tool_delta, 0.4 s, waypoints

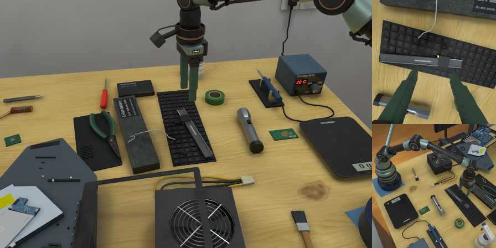R 13 455 730, 0 100 0, -34 0 94, 52. Camera 582, 1 61 79, 100 -2 0

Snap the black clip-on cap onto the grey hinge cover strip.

done
